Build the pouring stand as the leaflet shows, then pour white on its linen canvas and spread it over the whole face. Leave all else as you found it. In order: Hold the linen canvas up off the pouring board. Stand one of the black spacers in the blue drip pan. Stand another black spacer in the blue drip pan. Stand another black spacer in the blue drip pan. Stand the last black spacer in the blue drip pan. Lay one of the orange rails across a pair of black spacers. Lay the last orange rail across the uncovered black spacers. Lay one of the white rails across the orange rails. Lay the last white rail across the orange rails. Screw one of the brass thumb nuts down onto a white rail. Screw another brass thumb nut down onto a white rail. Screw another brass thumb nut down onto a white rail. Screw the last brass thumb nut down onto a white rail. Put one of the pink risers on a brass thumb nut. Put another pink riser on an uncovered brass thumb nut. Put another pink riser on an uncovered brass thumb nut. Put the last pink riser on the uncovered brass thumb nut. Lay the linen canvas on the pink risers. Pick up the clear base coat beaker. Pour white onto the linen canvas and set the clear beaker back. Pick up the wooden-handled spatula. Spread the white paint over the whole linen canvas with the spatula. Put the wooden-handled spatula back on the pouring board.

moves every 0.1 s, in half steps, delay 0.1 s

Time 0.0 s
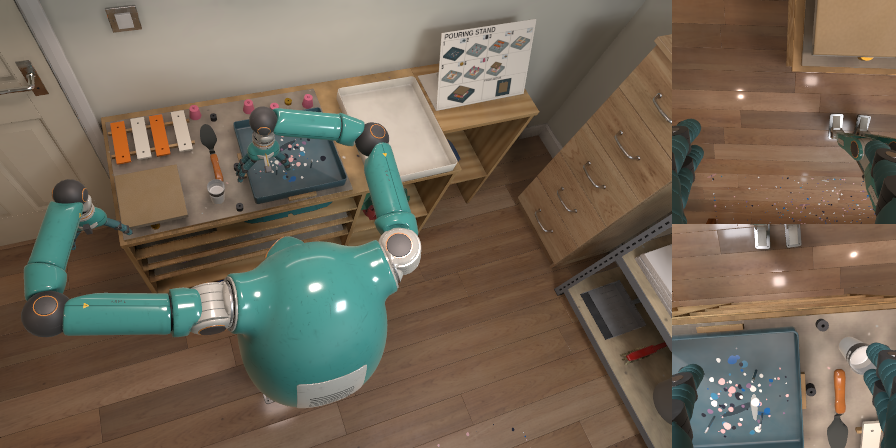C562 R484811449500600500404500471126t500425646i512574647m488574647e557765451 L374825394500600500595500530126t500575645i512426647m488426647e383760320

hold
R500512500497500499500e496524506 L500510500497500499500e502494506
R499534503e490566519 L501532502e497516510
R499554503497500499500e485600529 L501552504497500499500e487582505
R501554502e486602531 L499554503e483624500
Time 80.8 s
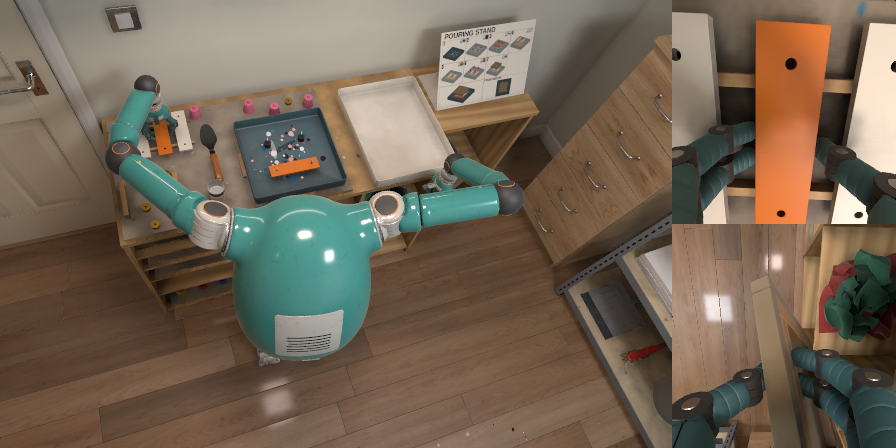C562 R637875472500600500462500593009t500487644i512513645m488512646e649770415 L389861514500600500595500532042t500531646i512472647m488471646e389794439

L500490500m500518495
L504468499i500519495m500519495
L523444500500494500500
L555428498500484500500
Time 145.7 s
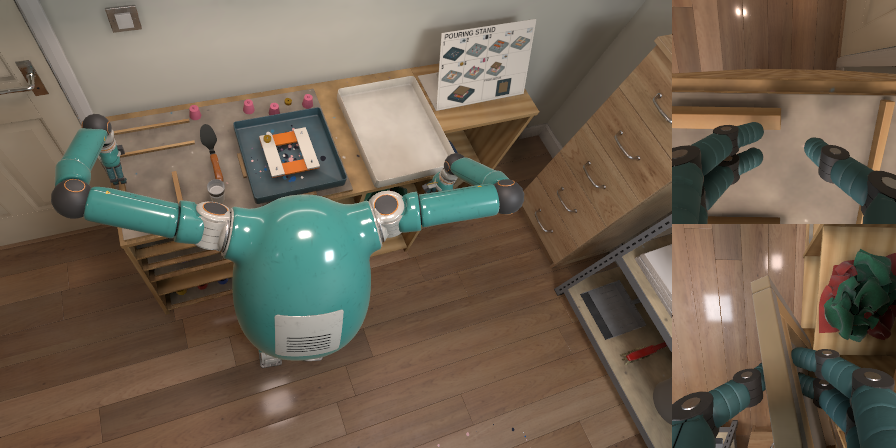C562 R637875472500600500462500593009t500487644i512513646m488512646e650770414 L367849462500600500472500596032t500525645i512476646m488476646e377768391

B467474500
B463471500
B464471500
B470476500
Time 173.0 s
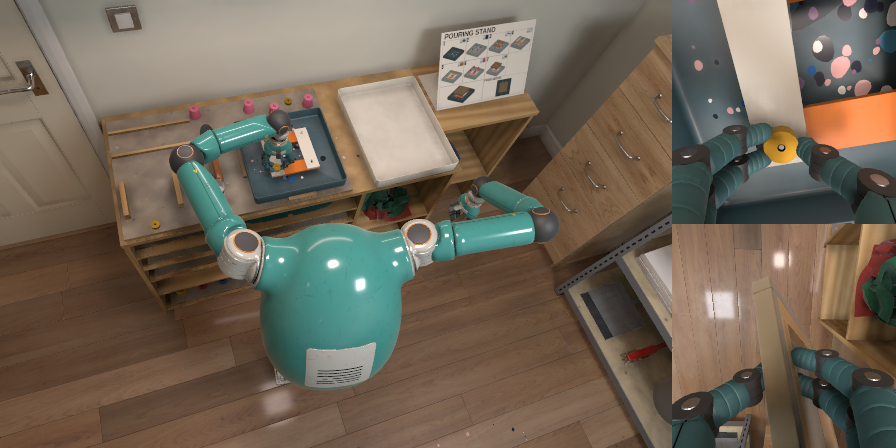C562 R658875452500600500462500593008t500486644i512513646m488511645e670769395 L492853483500600499600500499017t500517645i512483646m488483646e431791440

L499498496499616498500e497492499
L497498497500616500500
L497498497502616499500
L497498497502614499500
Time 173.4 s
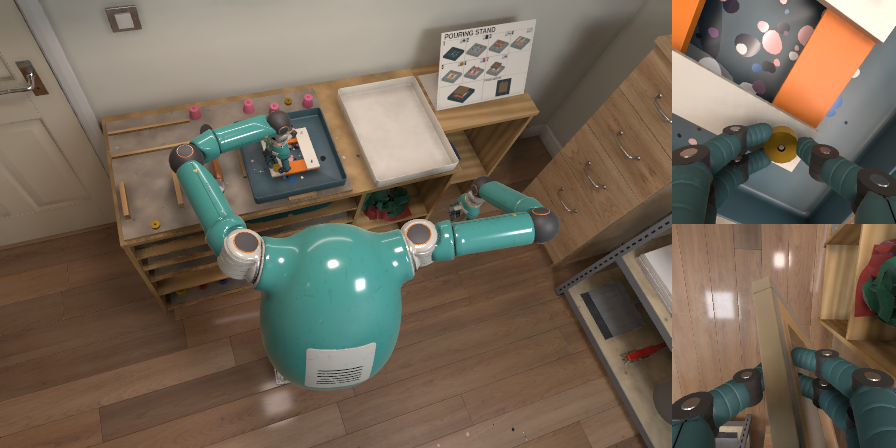C562 R658875452500600500462500593008t500486644i512513646m488511645e670769395 L492853482500600499565500424017t500517645i512483646m488483646e431790440

L497498499500616500500
L497498499500614500500
Rm500486493 L496498500499614498500
L496498500499614498500
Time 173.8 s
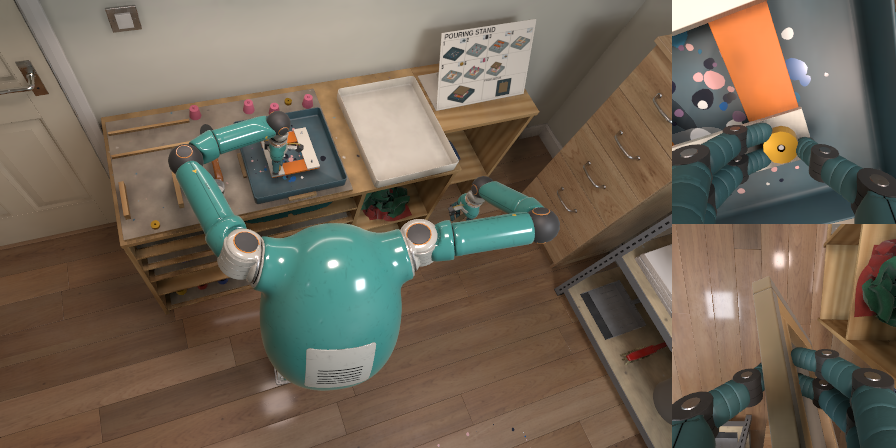C562 R658875452500600500462500593008t500486644i512513646m488511645e670769395 L492853482500600500486500401017t500517645i512483646m488483646e431791439

L498498501500608500500
L498498501500568500500
L498498501500526500500
hold
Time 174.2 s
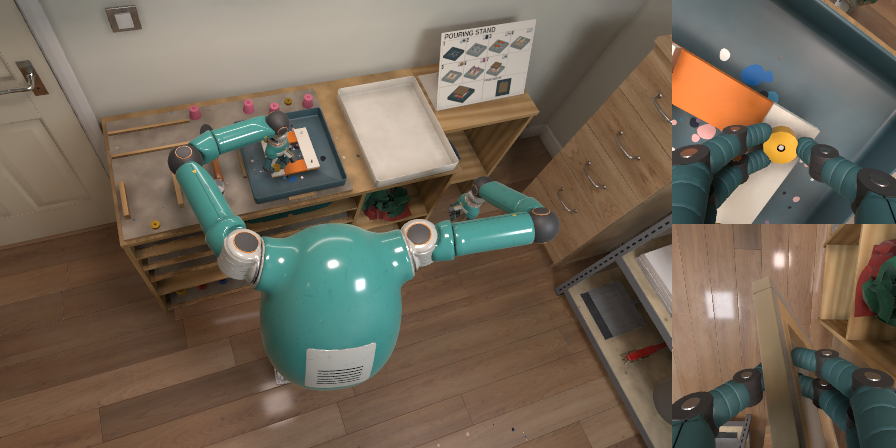C562 R658875451500600500462500593008t500486644i512513646m488511645e670769395 L492853482500600500431500427017t500517645i512483646m488483646e431791439

hold
L500498500500496500500t500488495i500508497m500509496
L500496500500494500500t500496499i500503499m500503499
L500496500500494500500t500501500i500499500m500499500
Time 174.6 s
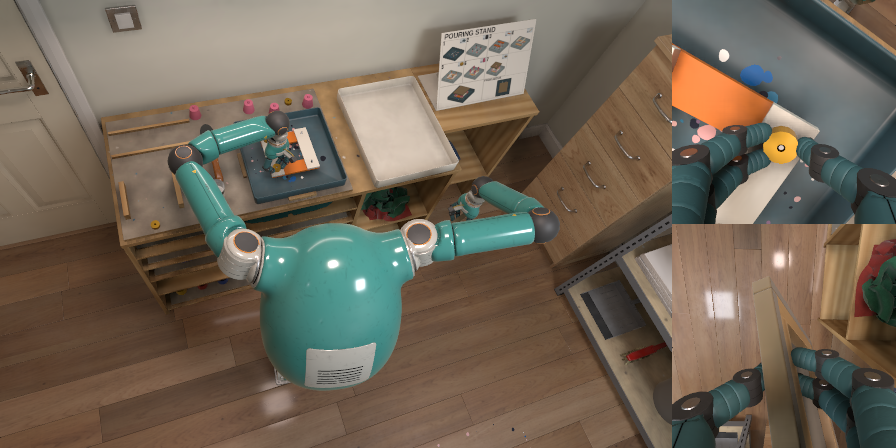C562 R658875451500600500462500593008t500486644i512513646m488511645e670769395 L492853482500600500432500427018t500517645i512482646m488483646e431791439

L500496500500492500500t500502500i500498500m500498500
L500498500500484500500t500503500i500497500m500497500
L500498500500470500500i500497500
L499500498500438500500t500502500e501492502
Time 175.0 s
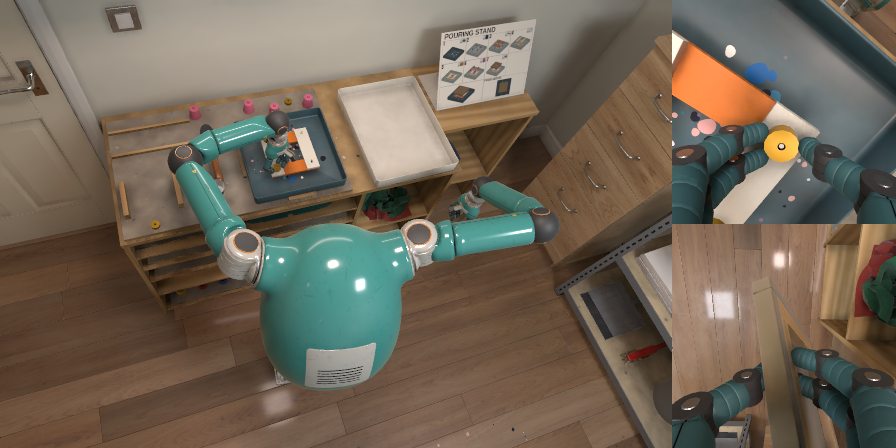C562 R658875451500600500462500593008t500486644i512513646m488511645e670769395 L492852482500600500440500420024t500521646i512479646m488480647e431791439

L501500497501404502500t500502500i500499500m500499500
L502500499499386503500
L502500499500384500500
L502502499500384500500
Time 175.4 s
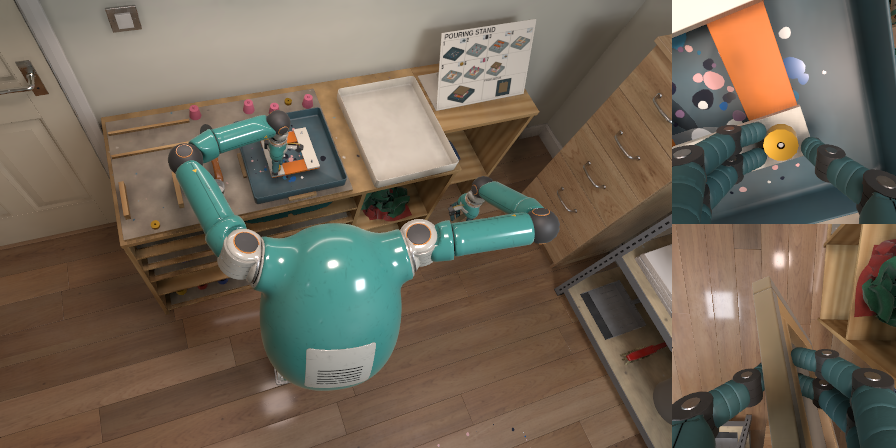C562 R658875451500600500462500593008t500486644i512513646m488511645e670770394 L492852482500600499505499400027t500523646i512478647m488478647e431790439

L502500499500382500500
L503500501500382500500
L501500502500382500500
L501500502498384501500e503496501
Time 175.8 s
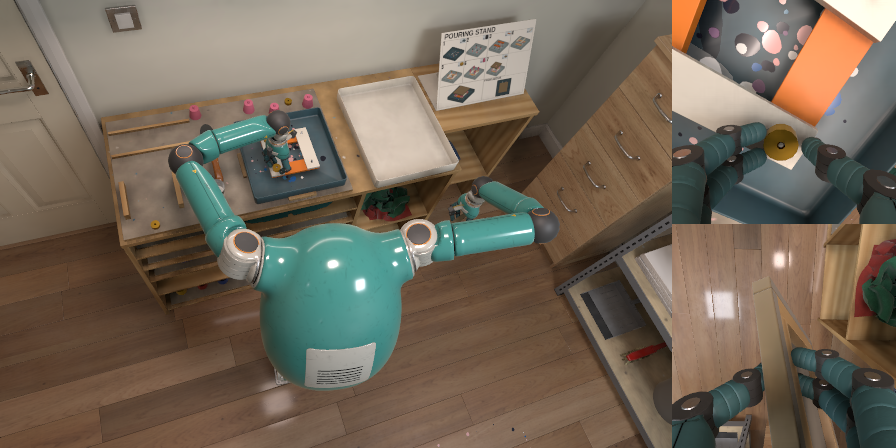C562 R658875451500600500462500593008t500486644i512513646m488511645e670770394 L492852482501600500579499439027t500523646i512478647m488478647e431791439

L501500502499382503500
L501500502501384502500
L500502500500382500500
L498500501500382500500
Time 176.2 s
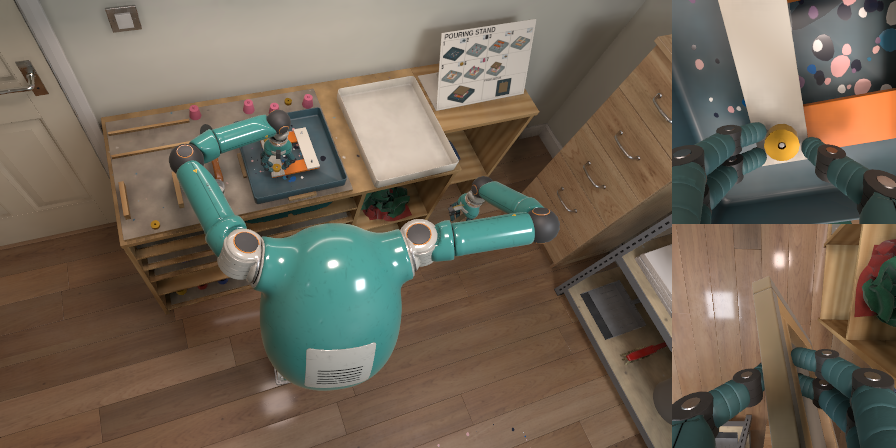C562 R658875451500600500462500593008t500486644i512513646m488511645e670769395 L492852482500600499598500520028t500523646i512478647m488478647e431790440

L499500503500382500500
L499500503501384502500
L499500503499382503500e500494500
L500498500498384501500
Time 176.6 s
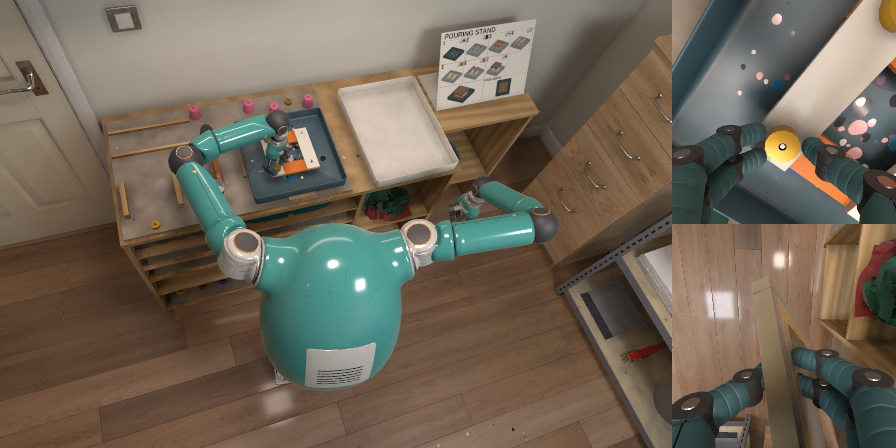C562 R658875451500600500462500593008t500486644i512513646m488511645e670769395 L492852483501600500549500587028t500523646i512478647m488478647e431791439

L498498501500384500500
L497500499500382500500
L497500499501390502500
L500500500501430502500
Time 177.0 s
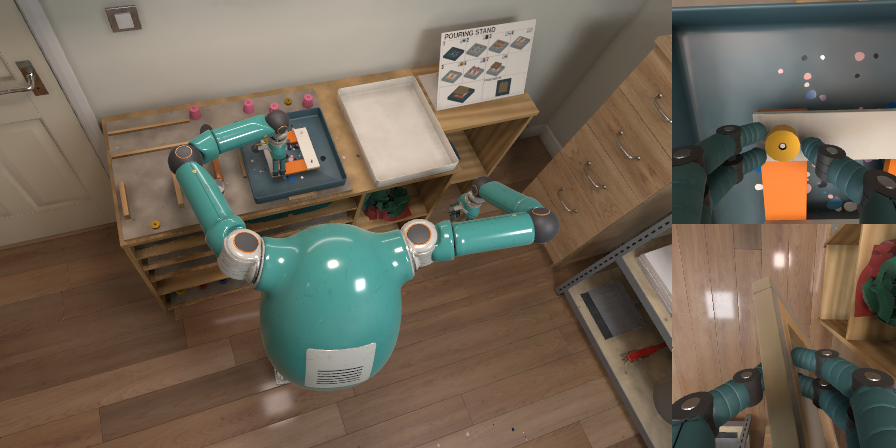C562 R658875451500600500462500593008t500486644i512513646m488511645e670769395 L492852483501600500466500594028t500523646i512478647m488478647e431791439

L500500500500474500500
L500500500
hold
Lt500495500i500504500m500505500
L500500500500502500500t500494500i500505500
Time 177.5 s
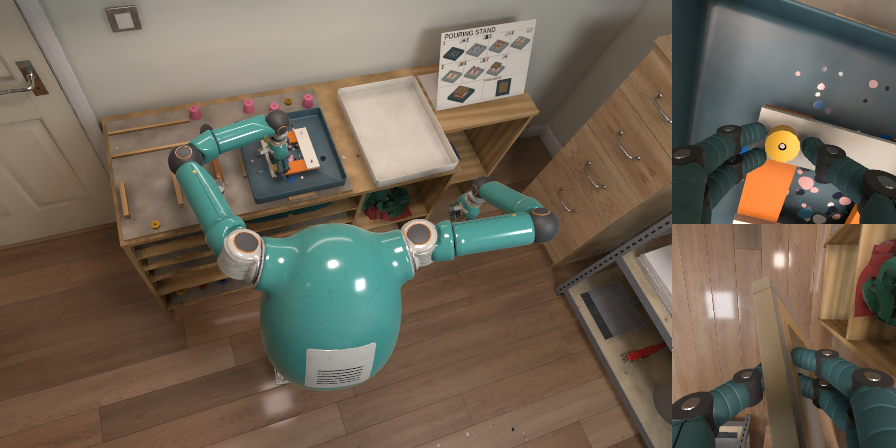C562 R658875451500600500462500593008t500486644i512513646m488511645e670769395 L492852483501600500447500585028t500523646i512478647m488478647e431791439

L500500500500506500500t500494500m500505500
L500502500500506500500t500499499i500505500m500500499
L500502500500508500500i500505500m500500499
L500502500500516500500t500489496i500506498m500508497
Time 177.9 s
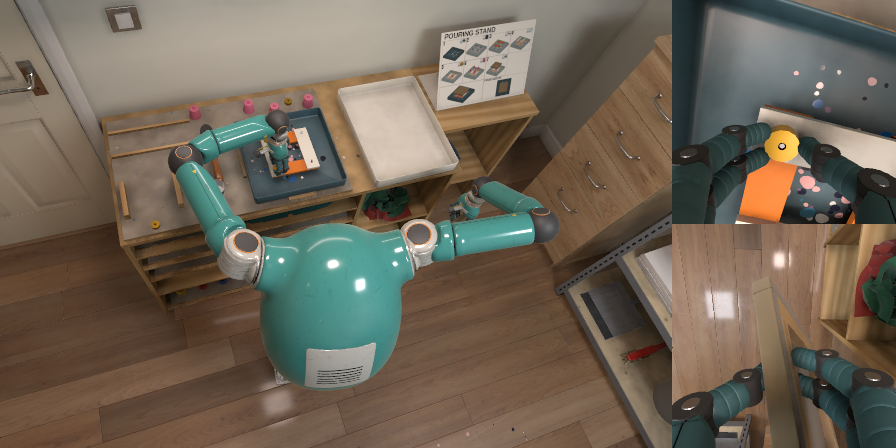C562 R658875451500600500462500593008t500486644i512513646m488511645e670769395 L492852483501600500449500586021t500520646i512482647m488481647e431791439

L500500500500530500500t500480492i500511495m500515495
L500500500500562500500t500480492i500512495m500515495
L502500499500594500500
L504500499500612500500
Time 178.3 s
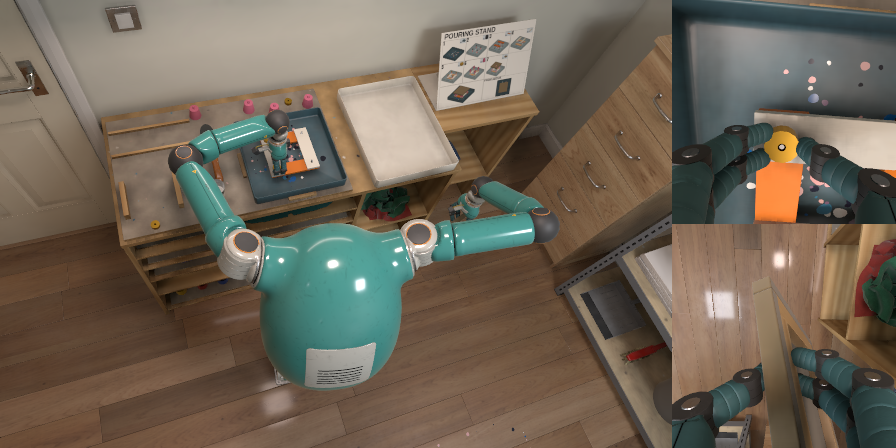C562 R658875451500600500462500593008t500486644i512513646m488511645e670769395 L492852483501600500473500596018t500518645i512484646m488482646e431791439

L503500497499616498500t500481492i500512495m500515495
L501500497499616498500t500479491i500513495m500516495e500492500
L501500497500616500500t500477490i500515494m500517494
L500500496502616499500t500475488i500517493m500519493
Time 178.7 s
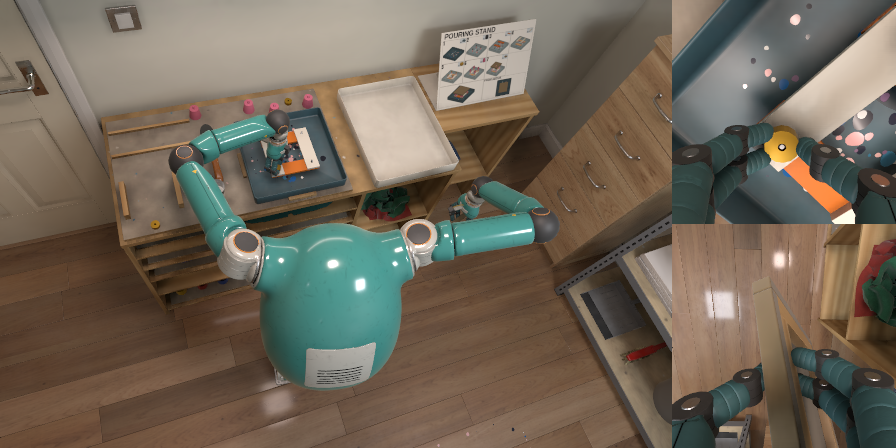C562 R658875452500600500462500593008t500486644i512513646m488511645e670769395 L492852483501600499553500585018t500518645i512484646m488482646e431791439

L500500496499616498500
L500500496499616498500
Rm500487494 L500500496500612500500
L499498496500596500500
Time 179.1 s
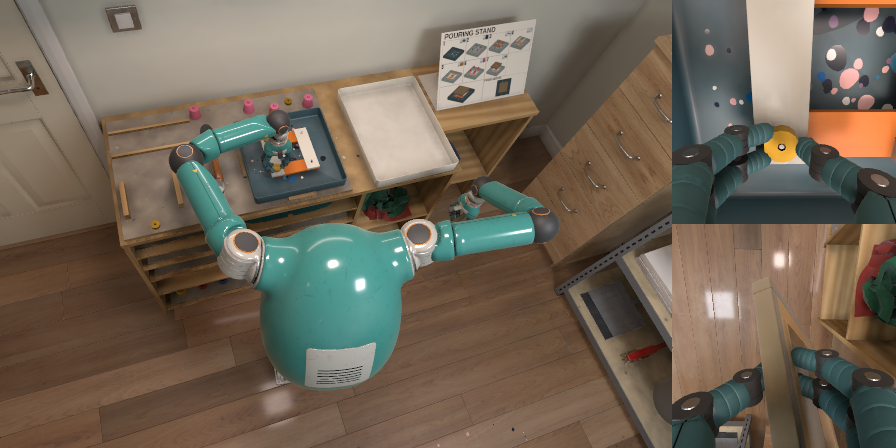C562 R658875452500600500462500593008t500486644i512513646m488511645e670769395 L492852483501600499599499517017t500517645i512484646m488483646e431791440

L499498496500576500500
L499500496500568500500
L499500496500566500500
L497498497499566498500
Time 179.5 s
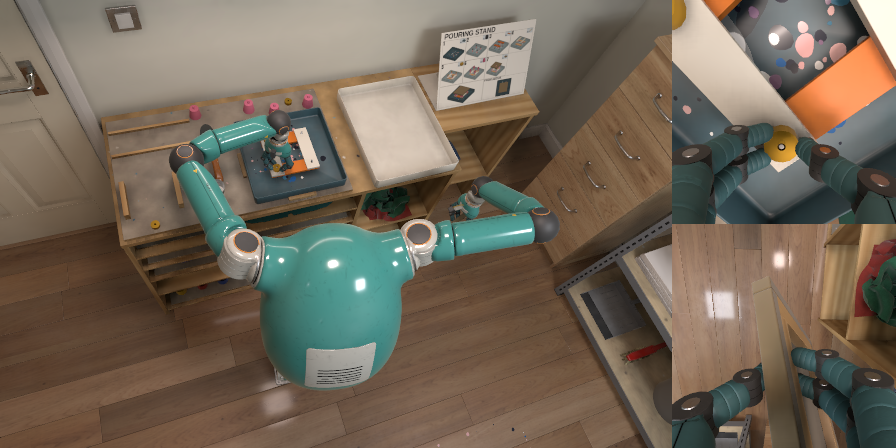C562 R658875452500600500462500593008t500486644i512513646m488511645e670769395 L492852482500600499590500456017t500517645i512484646m488483646e431791440

L497498497499566498500
L497500497500566500500
L497498497500566500500e497492499
L497498499500566500500
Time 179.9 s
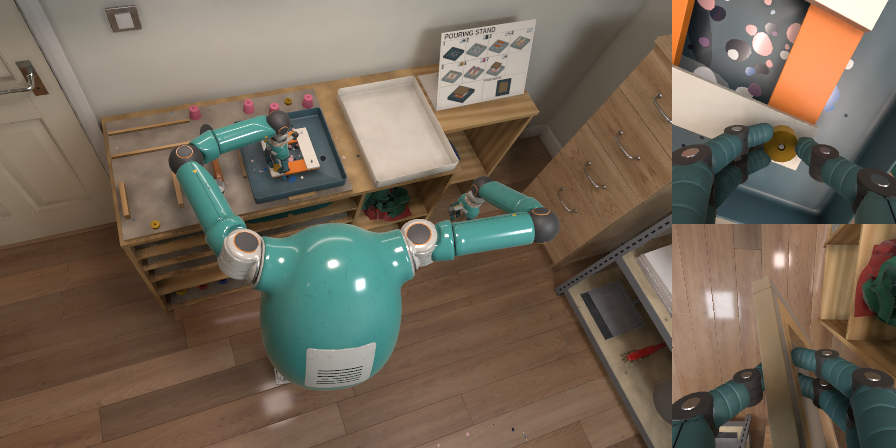C562 R658875452500600500462500593008t500486644i512513646m488511645e670769395 L492852482500600500559500419017t500517645i512484646m488483646e431791439

L497500499500566500500
L497498499500566500500
L497498499499564498500
L497498499499550498500
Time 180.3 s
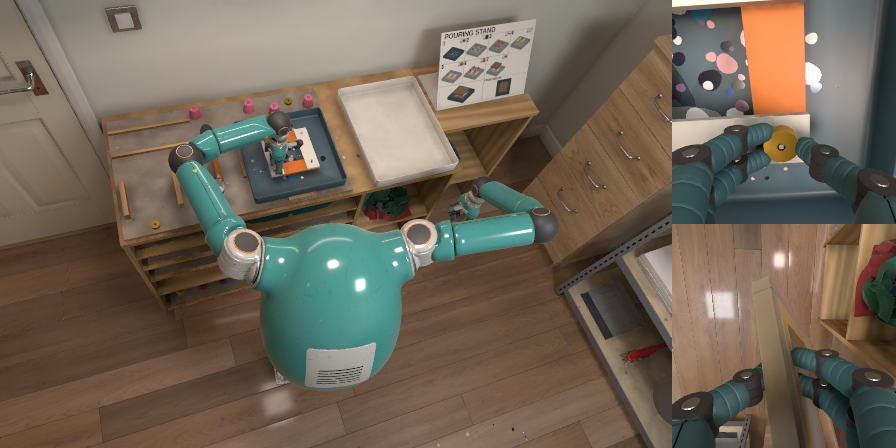C562 R658875451500600500462500593008t500486644i512513646m488511645e670770395 L492852482500600500515500401017t500517645i512483646m488482646e431790439

L497498499500532500500
L500500500500488500500
hold
L500500500500490500500
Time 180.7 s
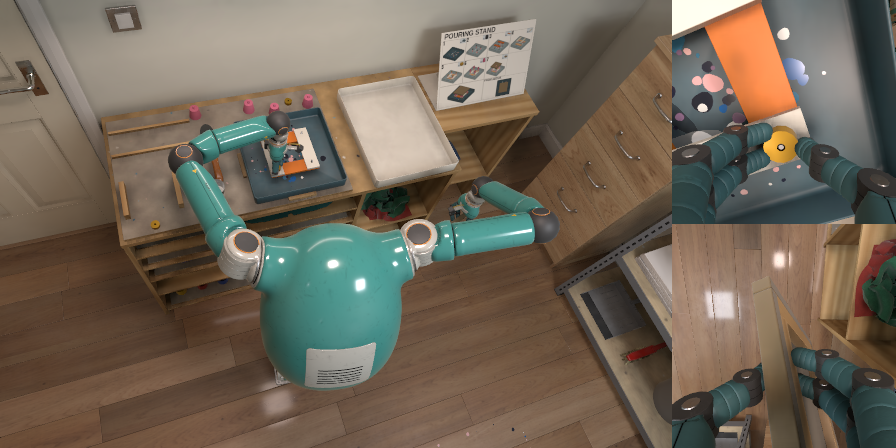C562 R658875451500600500462500593008t500486644i512513646m488511645e670770395 L492852482500600500497500400017t500517645i512483646m488482647e431791439

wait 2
Lt500486494i500510496m500511496
Lt500499500i500501500m500501500
Lt500501500i500499500m500499500
Lt500502500i500497500m500498500
Lt500503500i500496500m500497500
Lt500506500i500494500m500495500
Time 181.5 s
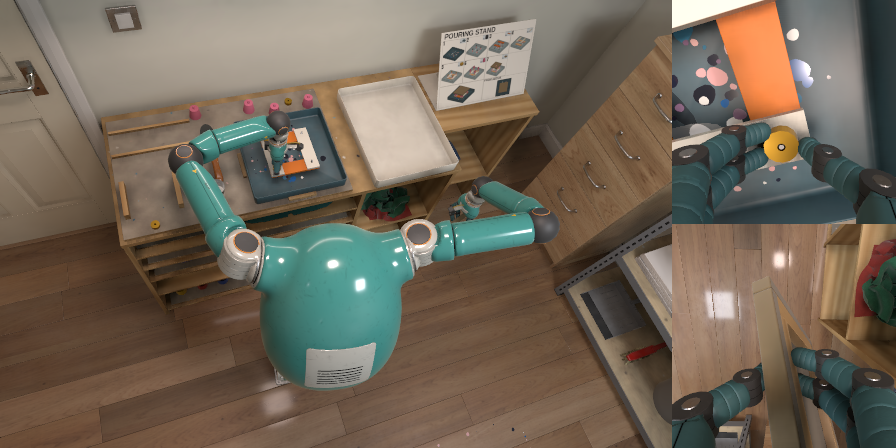C562 R658875451500600500462500593008t500486644i512513646m488511645e670770395 L492852482500600500502500400022t500520646i512481646m488480647e431791439

Lm500495500
Lm500497500
hold
hold
L497490499
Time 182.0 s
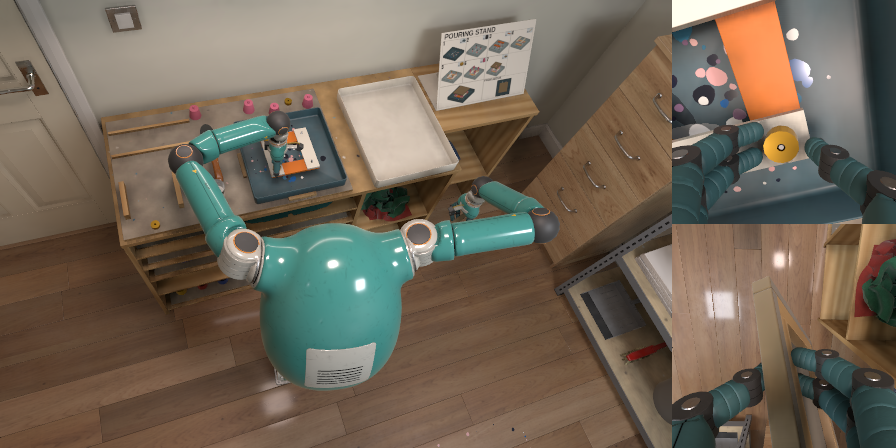C562 R658875451500600500462500593008t500486644i512513646m488511645e670770395 L492852482500600500502500400033t500526646i512476647m488475647e431791439

L497468497
L484446491500490500500
L459432477500472500500
L435440463500450500500
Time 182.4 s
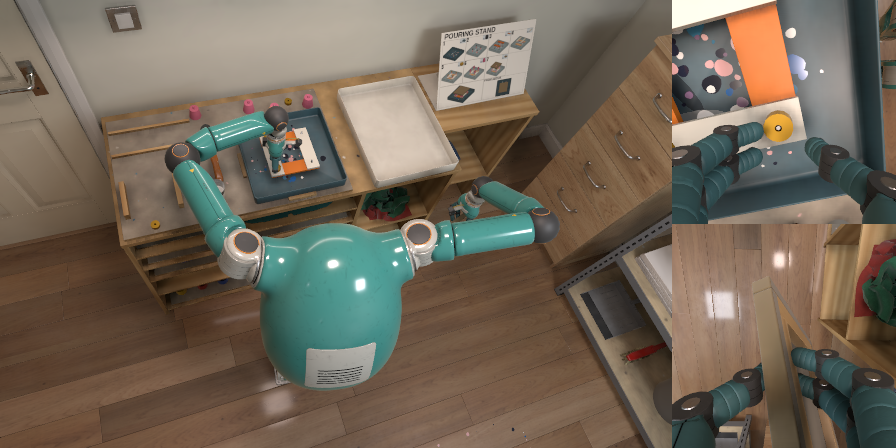C562 R658875452500600500462500593008t500486644i512513646m488511645e670770395 L490844481500600500507500400033t500526646i512476647m488475647e429787438

L418466452500424500500
L409488447498406501500
L407498446498398501500e431478419
L407498446500398500500e436472411
